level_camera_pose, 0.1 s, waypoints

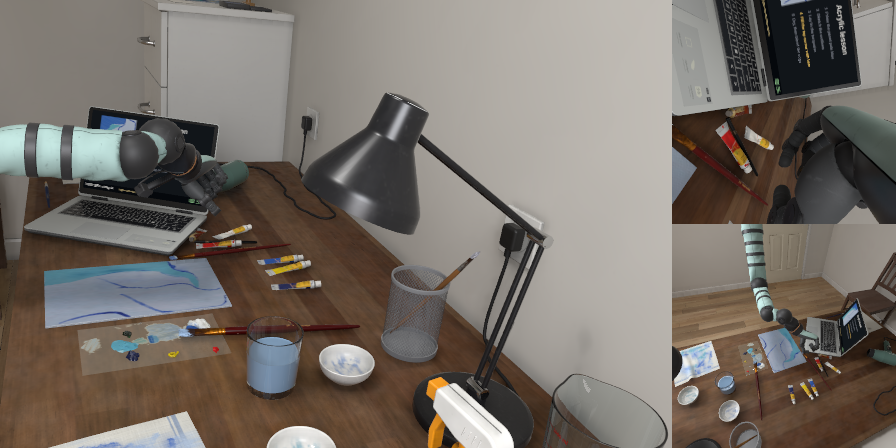R -191 437 1138, 57 79 22, -30 -5 95, 9, tips 15 30 109, 22 63 110, 5 43 74, -11 40 66, -27 37 60. Base. Camera 547, 4 36 93, 99 -11 0
R452609535557579522470495595009t500500500i500500500m500500500r500500500l500500500 B500500500

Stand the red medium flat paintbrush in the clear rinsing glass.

R452617535557579522470495595008m500500501r500501500l500501500
